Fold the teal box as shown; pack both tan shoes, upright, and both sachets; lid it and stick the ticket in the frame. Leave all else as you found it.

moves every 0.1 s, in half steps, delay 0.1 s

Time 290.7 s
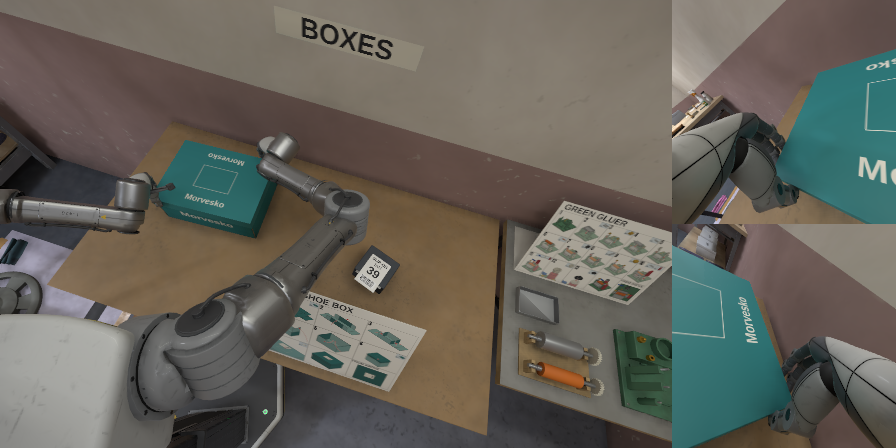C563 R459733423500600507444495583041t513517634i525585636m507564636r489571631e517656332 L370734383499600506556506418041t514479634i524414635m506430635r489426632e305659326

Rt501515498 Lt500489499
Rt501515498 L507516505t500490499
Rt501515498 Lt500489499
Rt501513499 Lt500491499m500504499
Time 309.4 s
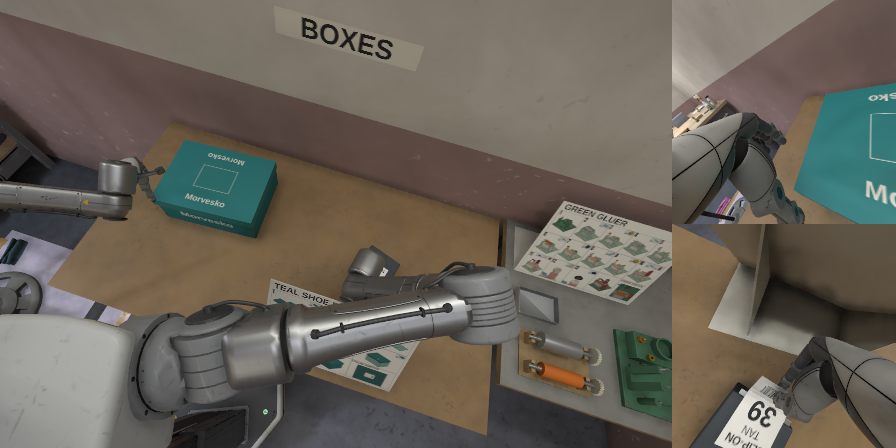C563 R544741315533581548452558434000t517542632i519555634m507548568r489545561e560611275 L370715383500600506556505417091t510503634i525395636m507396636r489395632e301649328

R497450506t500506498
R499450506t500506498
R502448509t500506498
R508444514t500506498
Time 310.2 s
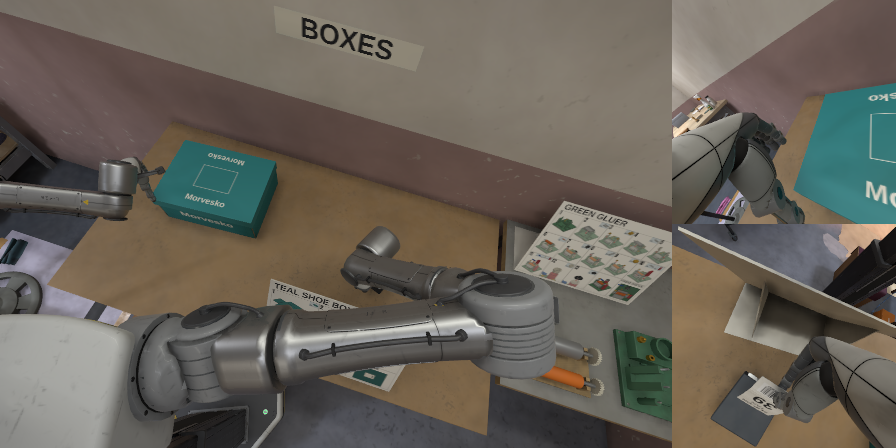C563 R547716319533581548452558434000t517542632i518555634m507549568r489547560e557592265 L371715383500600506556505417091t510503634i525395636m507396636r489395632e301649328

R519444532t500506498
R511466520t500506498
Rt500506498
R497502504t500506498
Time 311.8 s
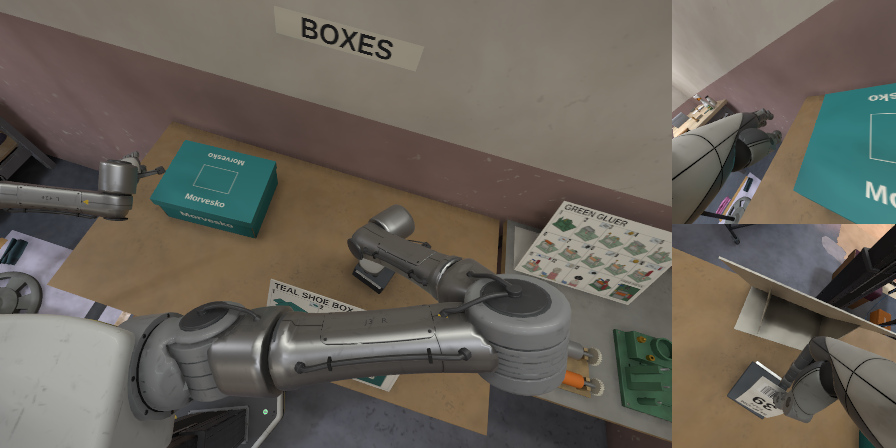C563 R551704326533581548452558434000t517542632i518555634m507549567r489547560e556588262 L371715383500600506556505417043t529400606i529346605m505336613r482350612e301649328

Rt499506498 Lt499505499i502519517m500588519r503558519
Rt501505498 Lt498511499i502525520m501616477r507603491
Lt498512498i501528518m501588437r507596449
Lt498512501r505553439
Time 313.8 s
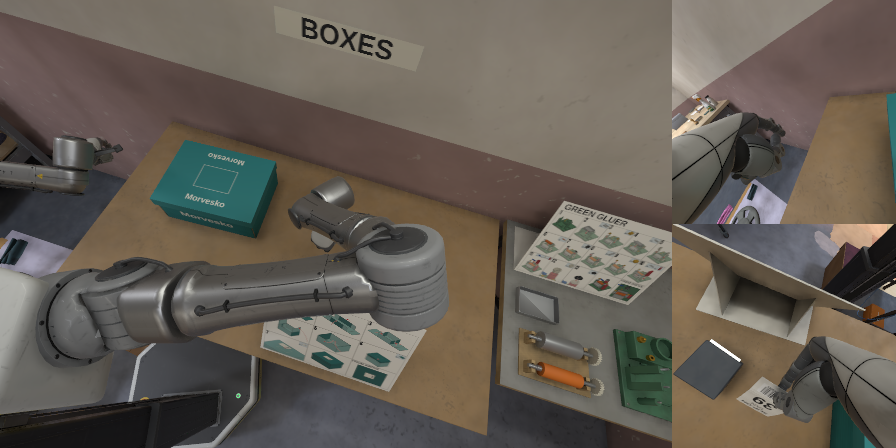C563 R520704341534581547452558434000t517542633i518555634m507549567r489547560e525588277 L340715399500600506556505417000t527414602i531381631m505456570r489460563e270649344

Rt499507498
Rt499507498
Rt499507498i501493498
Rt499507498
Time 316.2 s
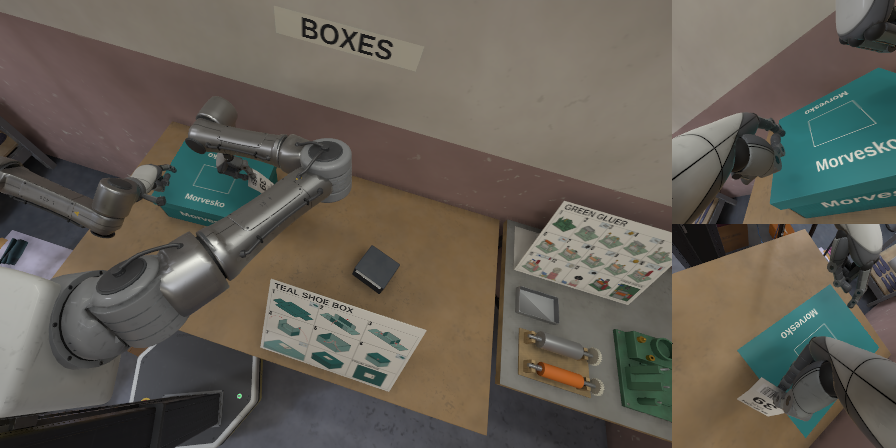C563 R448704389562578502422562496000t517542633i518554635m507549567r489547560e499629345 L388715377501599516505516401000t527414602i531381631m505456570r489460563e296653352

R403502539500518500500t498509497 L553506475502520500500e581504511
R405504540500518500500t498509497 L555506476502520500500e582504509
R405504542502518500500t498509497 L555506480504518501500e582504507
R405504542502520498500t498509497 L555506478504518501500e582502505
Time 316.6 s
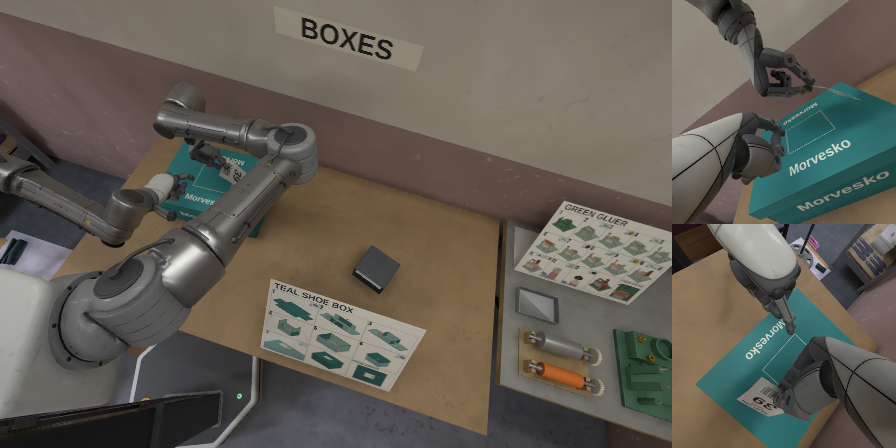C563 R426704397562578492423563508000t517542633i518554635m507549567r489547560e481633358 L400715371503598519489519402000t527414602i531381631m505456570r489460563e306653354

R427504533502514498500t498509497 L542506483502516500500
R464506518502506500500t498509497 L518504493
R491504506t498509497
Rt498509497
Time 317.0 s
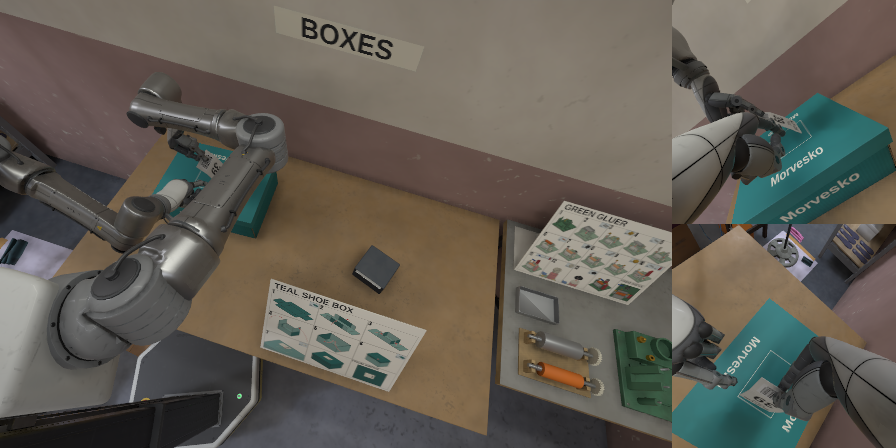C563 R411704403562577486425564517000t517542633i518554635m507549567r489547560e466635364 L409716368504598520479521404000t527414602i531381631m505456570r489460563e313653354

Rt498509497
Rt498509497
Rt498509497
R499506506t498509497
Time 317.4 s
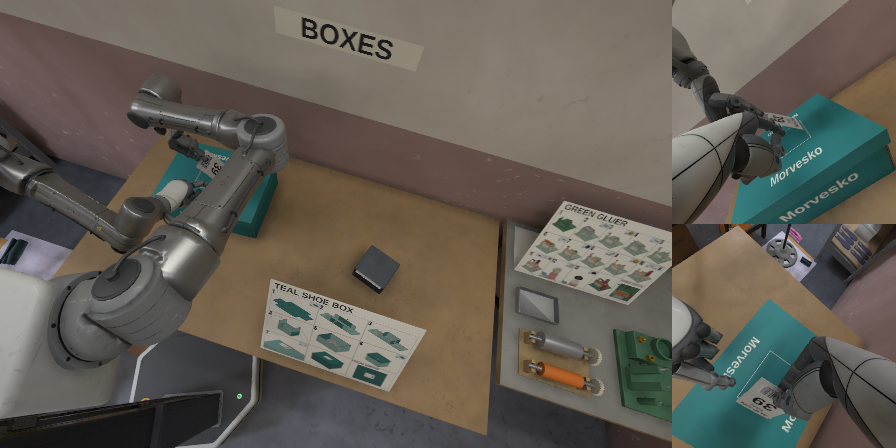C563 R411704402562577487424563517000t517542633i518554635m507549567r489547560e467635363 L409716368504598520479521404000t527414602i531381631m505456570r489460563e312653354

Rt498509497
Rt498509497
Rt498509497
Rt498509497
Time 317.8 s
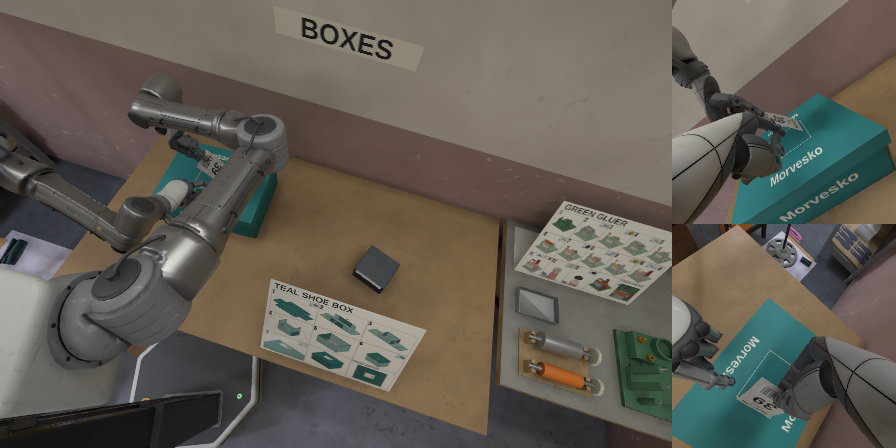C563 R412705403562578487424563517000t517542633i518554635m507549567r489547560e467635363 L409716368504598520479521404000t527414602i531381631m505456570r489460563e312654354

R497506504t498509497 L497504504
R501516508504502499500t498509497 L499508508
R502526511508506499500t497509497 L502512511
R502526509t497509497 L504512513
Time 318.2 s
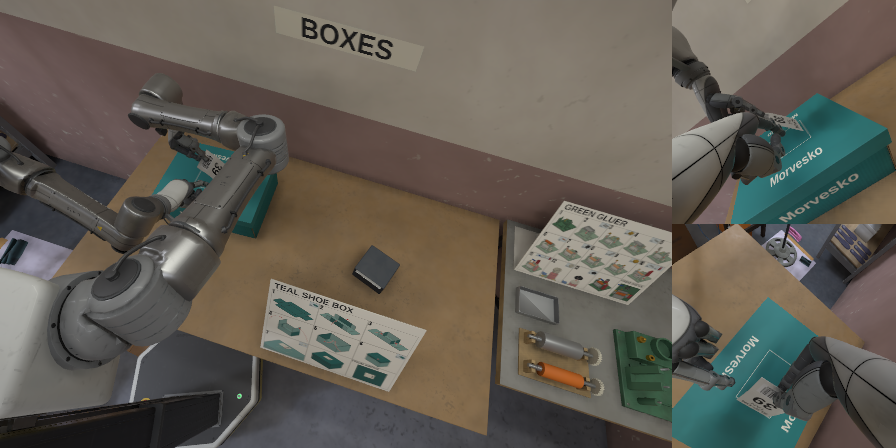C563 R412706403562577487425563518000t517542633i518554635m507549567r489547560e467636363 L410716368504598520479521404000t527414602i531381631m505456570r489460563e313654354

R501524506t497509497 L504512513
R497520506t497509497 L502514513
R495516505500500498500t497509497 L502514513
R487520506t497509497 L502512513
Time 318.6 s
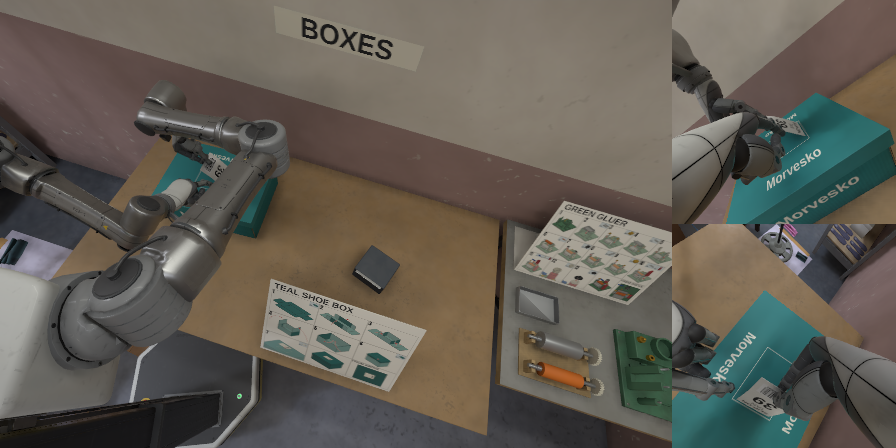C563 R413710404562578488425563521000t517542633i518554635m507549567r489547560e467638363 L411719370504598520479520404000t527414602i531381631m505456570r489460563e314655354

R477526506t497509497 L502512513
R472530507t497509497 L502512513
R474532509t497509497 L504512511
R476536510t497509497 L504512513
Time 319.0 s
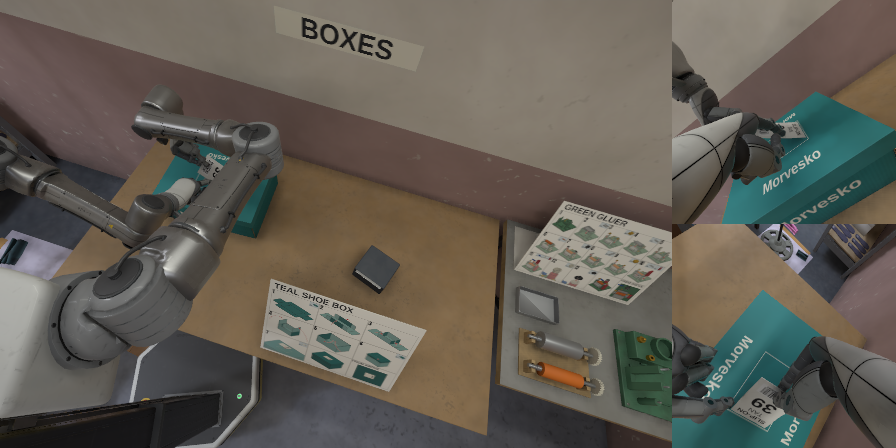C563 R409715405562577488426563521000t517542633i518554635m507549567r489547560e462641364 L412721372504598520479521404000t527414602i531381631m505456570r489460563e315656353

R478540508t497509497 L504514513
R482540507t497509496 L504514513
R487536506t497509496 L502512513
R491522504t497509497 Le538496501
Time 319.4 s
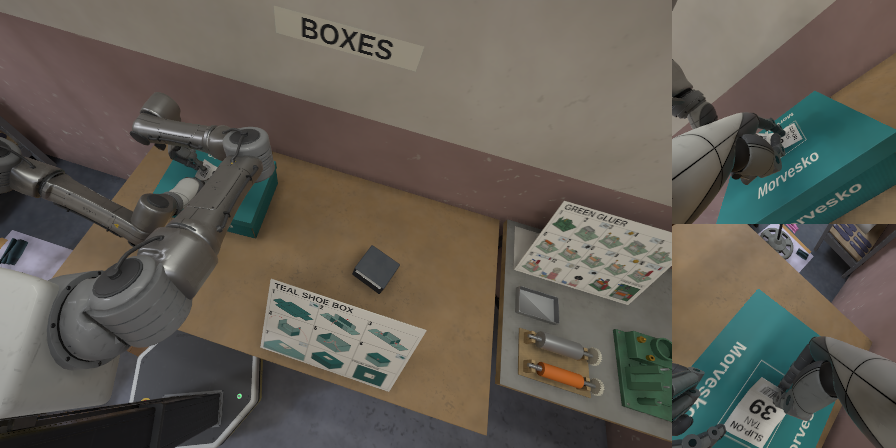C563 R405722406562577488426563521000t517542633i518554635m507549567r489547560e457646364 L414723375504598520479520404000t527414602i531381631m505456570r489460563e316657353

R495510503t497509497 L497504504
Rt497510497
Rt497510496
Rt497510497
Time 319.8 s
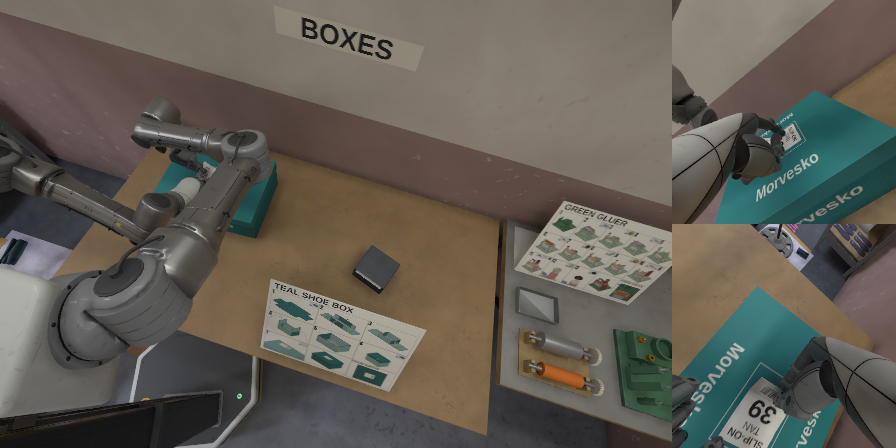C563 R404725406562577488425563521000t517542633i518554635m507549567r489547560e456647364 L414723375504598520479521404000t527414602i531381631m505456570r489460563e317656353

Rt497509497 L499504506
R499504504t497509497 L502512523
R500504502t497509496 L505520542
R500504502t497509496 L506528544
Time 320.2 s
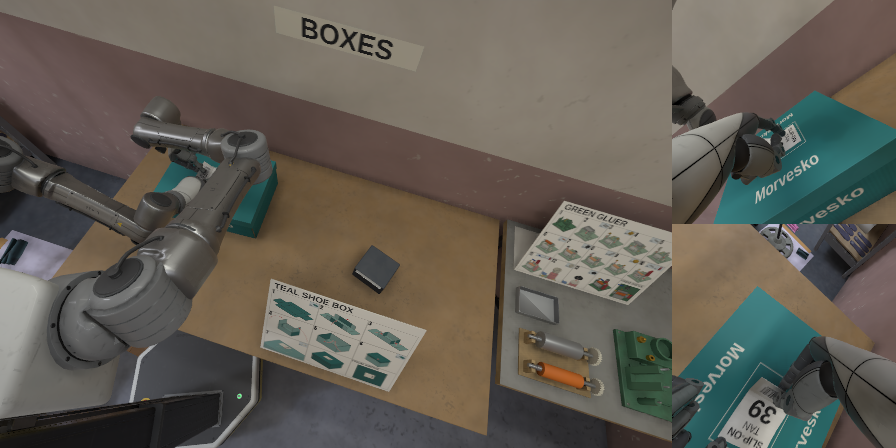C563 R404725406562577488425563521000t517542633i518554635m507549567r489547560e456647363 L414724377504598520479521404000t527414602i531381631m505456570r489460563e317656353

Rt497509497 L505530538e543506496
R500504502t497509497 L500520522
Rt497510497
Rt497510497
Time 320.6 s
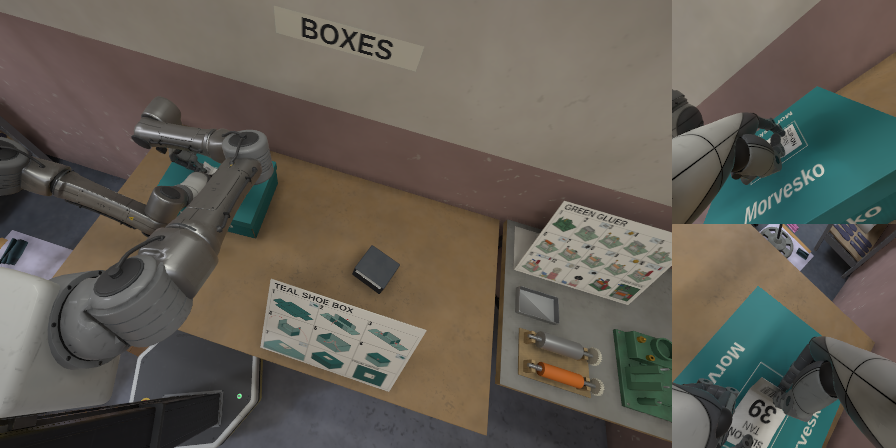C563 R404725406562577488425563521000t517542633i518554635m507549567r489547560e457647363 L416729385504598520479520404000t527414602i531381631m505456570r489460563e319657353

Rt496509497
Rt496509497
Rt496509497
Rt496509496 L498508500500502500500
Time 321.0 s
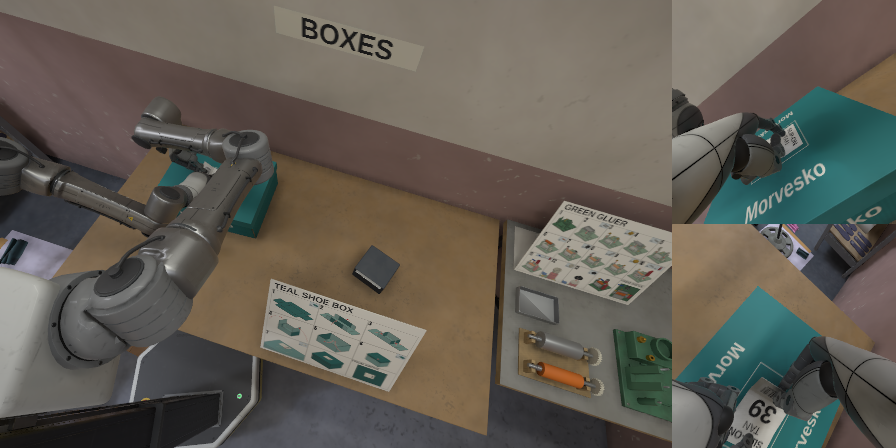C563 R404724406562577488425563521000t517542633i518554635m507549567r489547560e457647363 L416729384504598520479521404000t527414602i531381631m505456570r489460563e319657353

Rt496509496 L497518495
Rt496509496 L495524495500502500500
Rt496509497 L494522499
Rt496509497 L496520501
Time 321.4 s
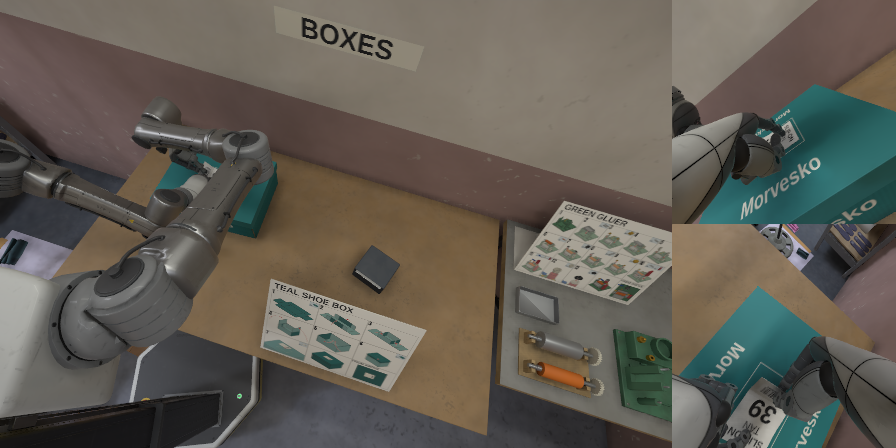C563 R404725406562577488425563521000t517542633i518554635m507549567r489547560e457647363 L415732383504598520478521405000t527414602i531381631m505456570r489460563e319660352

Rt496510497 L498520502
Rt496510497 L498518502
Rt496510497
Rt496509497 L497514504i500504502
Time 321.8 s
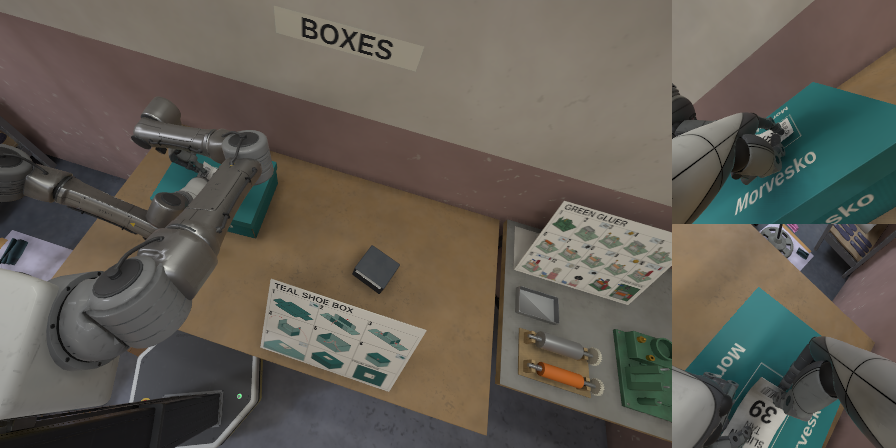C563 R404724405562577488425563521000t517542633i518554635m507549567r489547560e457647363 L415734383505598521478522405000t527414602i531378629m505456570r489460563e319661351

Rt496509497 Li500505502
Rt496509496 Li500506503
Rt498505499i501496499 Li500507503
Rt500501500i500501500 Li500508503
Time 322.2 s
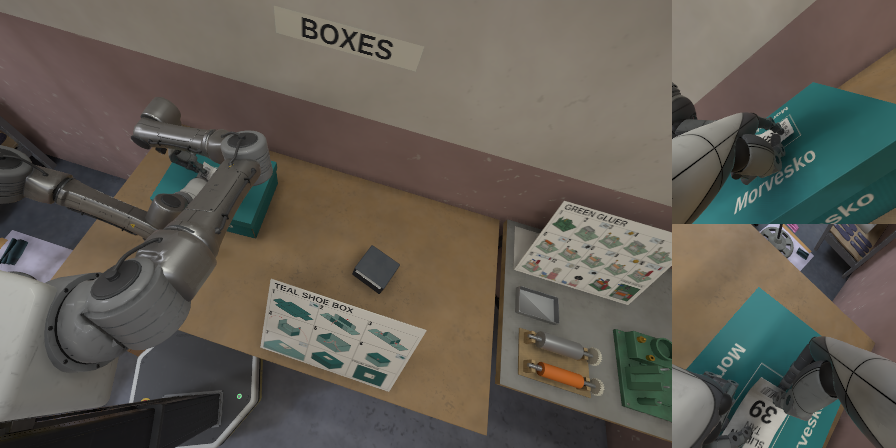C563 R404724405562577488425563521000t517542633i518554635m507549567r489547560e457648363 L415734383505597522478523405000t527414602i531377629m505456570r489460563e319662351

Rt500499500 L497512504i500508503
Li500509503
Rt500499500i500501500
Rt500498500i500502500 Li500510504
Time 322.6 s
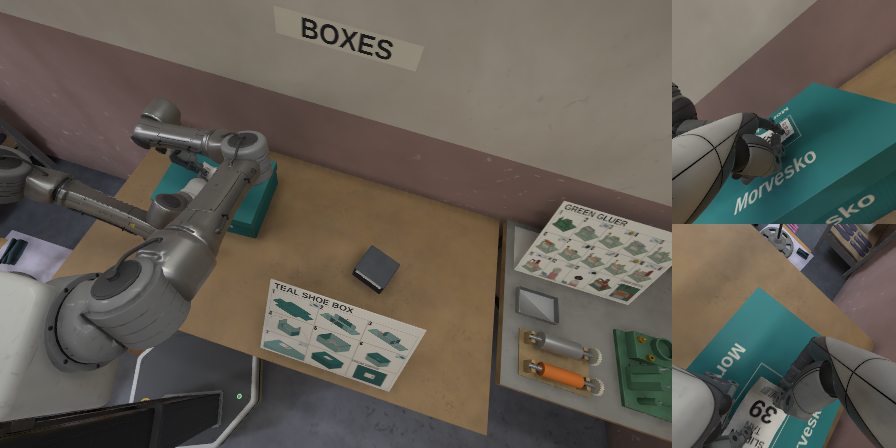C563 R404724405562577488425563521000t517541633i518555635m507549567r489547560e457648363 L415734383505597523478523405000t527414602i531378630m505456570r489460563e319662351

Rt499494500i499506500m500500501
Rt499491500i498514500m500500502r500498505 Li499510504
Ri497516500m500498508 Li499511504
Rt499496501i497515500m500499505r500499506
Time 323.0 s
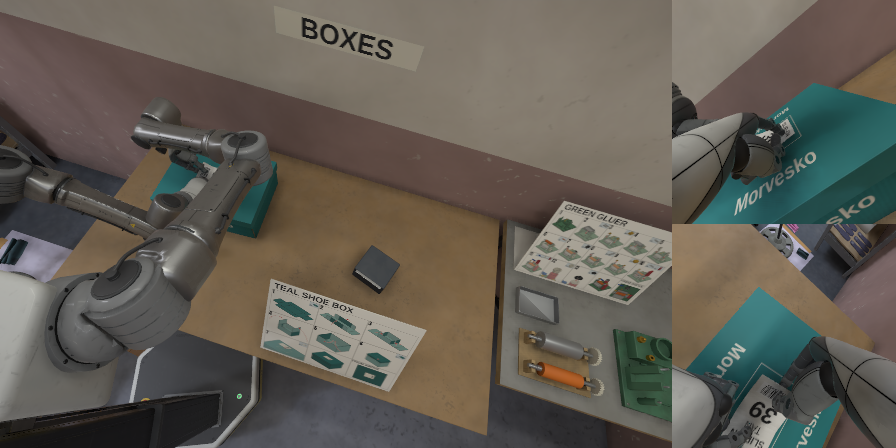C563 R404724405562577488425563521002t516536633i518560634m507549568r489547561e457648363 L415734383505597523478523405000t527414602i531379630m505456570r489460563e319662351

Rt500500501i498511500m500499507r500499506
Rm500500506r500499505 Li501511503
Rt500501500r500498504
Ri500497501 Li501511503
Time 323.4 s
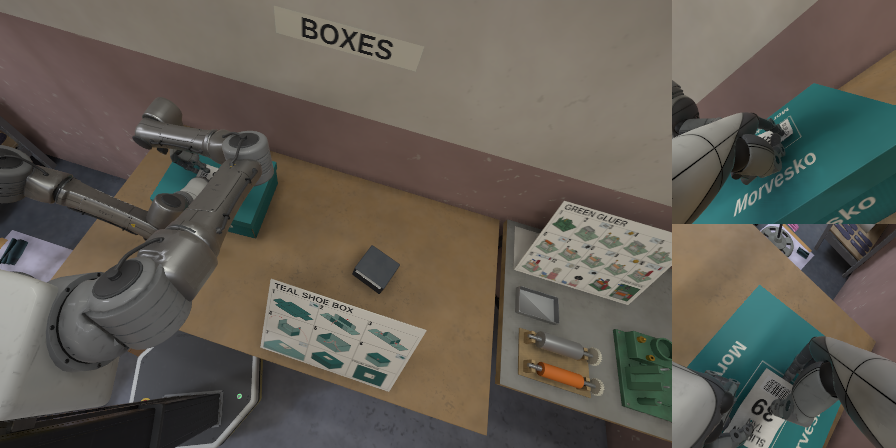C563 R405725405562577488425563521012t516533634i516575634m507547577r489544569e457648363 L415734384505597523478523405000t527414602i530380631m505456570r489460563e319662351

Ri501493501r500500502 Li500511504
Rm500500501r500500501 Li500512504
Ri501495500
Ri500498500
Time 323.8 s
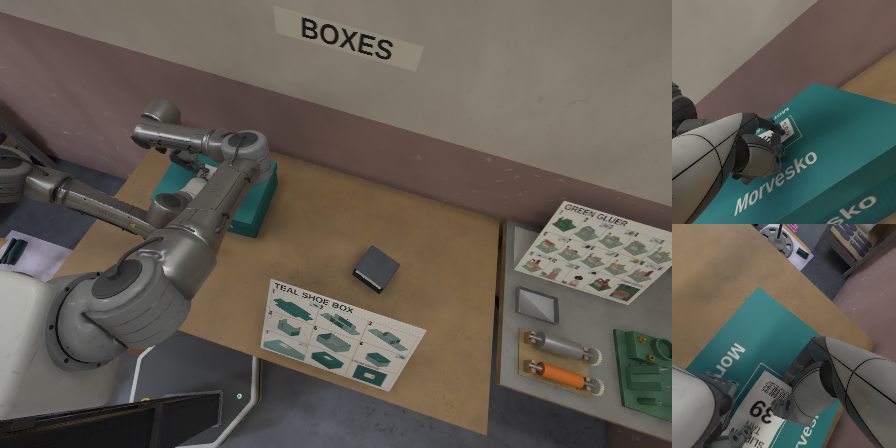C563 R404724405562577488425563521010t516533634i516571636m507547579r489544571e457648363 L415734384505597523478523405000t527414602i531380630m505456570r489460563e319662351

Li499513504
hold
Li499513504
hold
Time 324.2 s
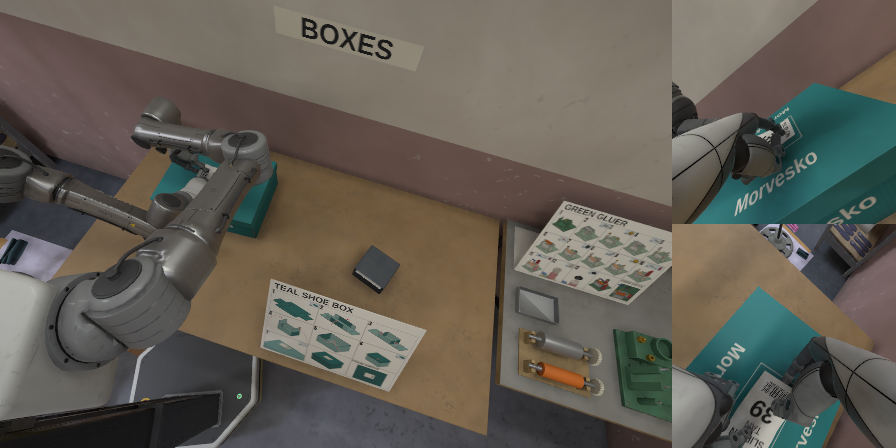C563 R404724405562577488425563521009t516533634i517569636m507547580r489543571e457648363 L415734384505597523478523405000t527414602i531380630m505456570r489460563e319662351

Li499514504
hold
R493504507
R484504507
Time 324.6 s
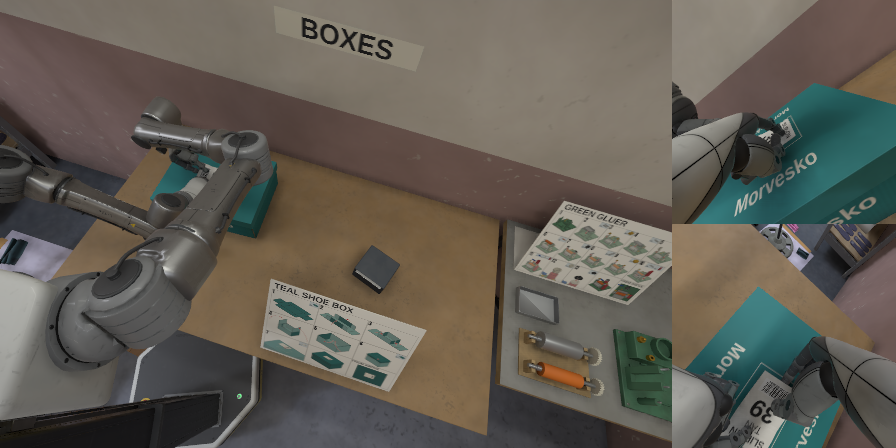C563 R404724405562577488425563521009t516533634i517569636m507547580r489543571e457648363 L415734384505597523478523405000t527414602i531381631m505456570r489460563e319662351

R476506508
R474506509 Li500514505
R476504510
R478502510
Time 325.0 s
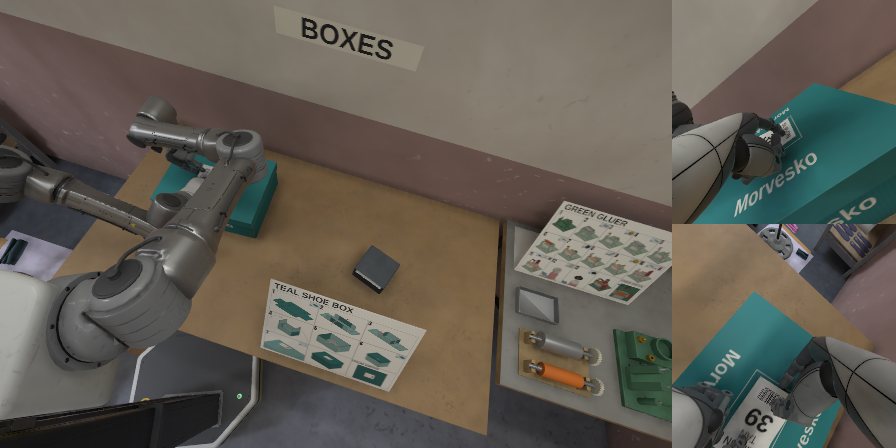C563 R400725406562577488426563521009t516533634i517569636m507547580r489543571e453648364 L415734384505597523478523405000t527414602i531381631m505456570r489460563e319662351

R472494511
R465478514 Li500513504
R463464516
R466454518e517464507
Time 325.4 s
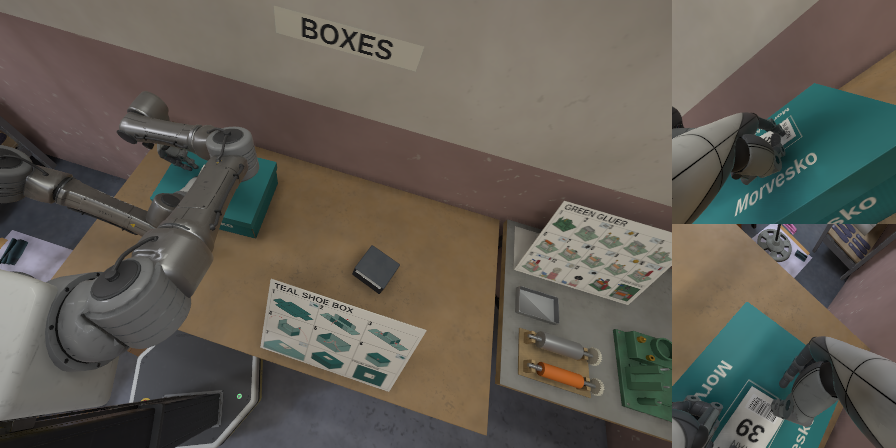C563 R394721408562577488425563521009t516533634i517569636m507547580r489543571e446646366 L415734384505597523478524405000t527414602i531381631m505456570r489460563e319662351

R479444527e523456508
R492438533
R501434537
R505434540
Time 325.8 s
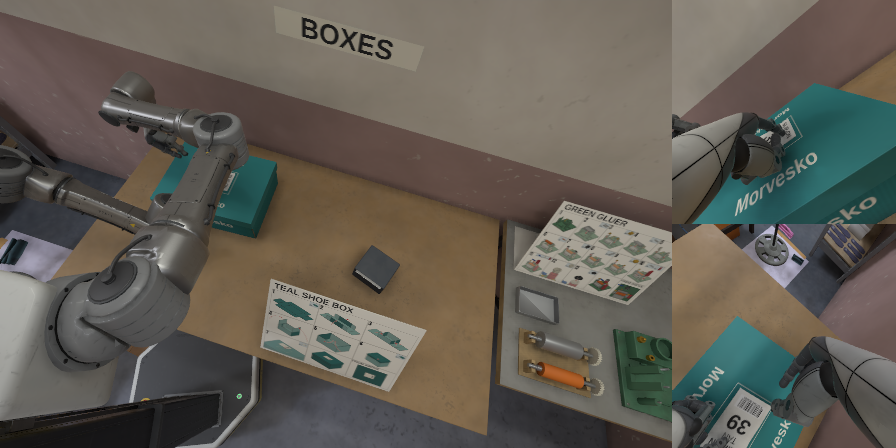C563 R390709412562577488425563521009t516533634i517569636m507547580r489543571e443639368 L415734384505597523478524405000t527414602i532381631m505456570r489460563e319662351

R505432540 Li499513503
R505432540
R502448531 Li499513503
R499478518
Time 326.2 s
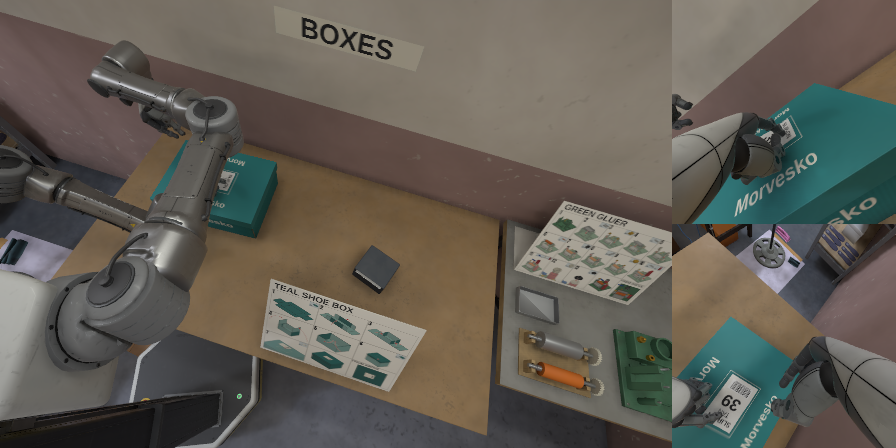C563 R392693419562578488425563521009t516533634i517569636m507547580r489543571e441630370 L415734384505597523478524405000t527414602i531381631m505456570r489460563e319662351

Li499514504
hold
hold
R508474499500500502500 L496498499e532488504
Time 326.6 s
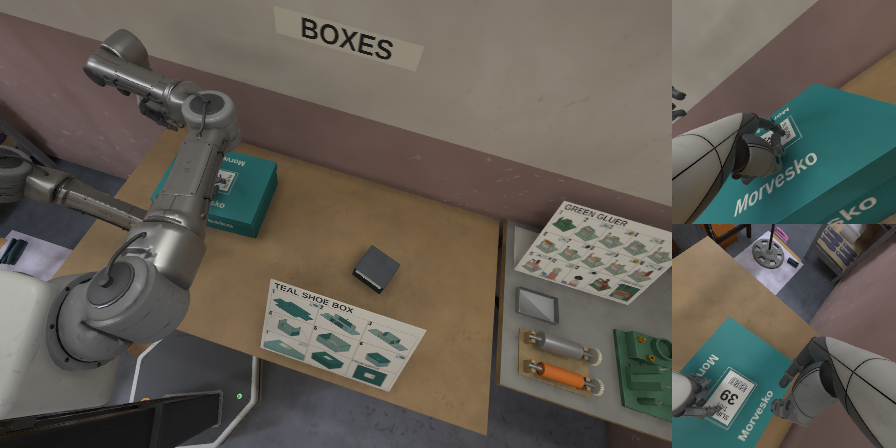C563 R392690421562577488425563521009t516533634i517569636m507547580r489543571e440629370 L415734384505597523478523405000t527414602i531381630m505456570r489460563e319662351

R524450492501502504500 L494482501e527476509
R551460479502504509500 L479480512i499512503e514474511
R574484465502506513500 L465484524i500501501e500478510
R584494461502506513500 L463494522i501491498e501486506
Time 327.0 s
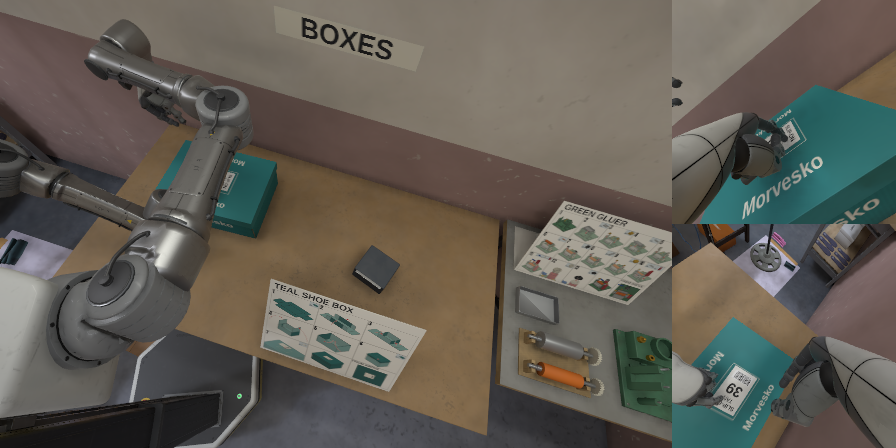C563 R399682418559580489423560523009t516533634i517569636m507547580r489543571e451625369 L414731384505598521478522405000t527414602i530394634m505456570r489460563e317658352

R585498459502508513500 L469504513i501488497
R583498458501508514500e646492433 L480516507i500490497
R583498458501508514500e642488422 L491524502
R583496460502506513500 L498528500
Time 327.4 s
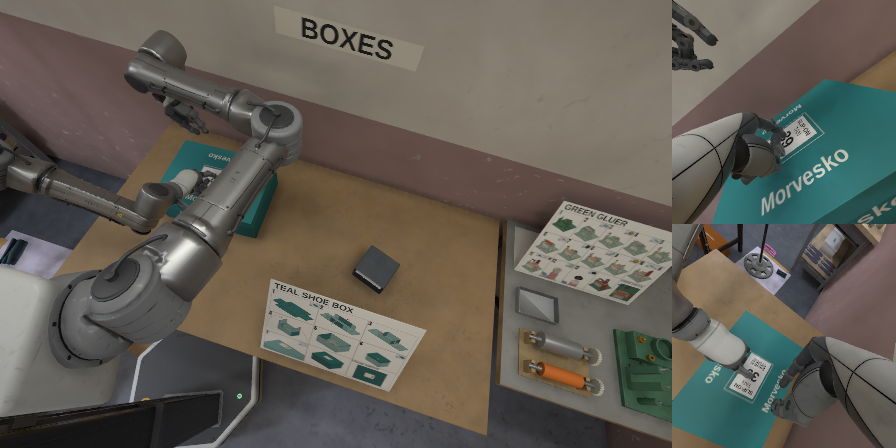C563 R417680409550586489419551529009t516533634i517569636m507547580r489543571e478624360 L408731387504598520478521405000t527414602i531384632m505456570r489460563e312657353

R584498461502506513500 L498528502
R584498461502508513500 L497518504
R584500461501508514500 L495512503i501502501
R584500463501506514500 L497498506i501503501
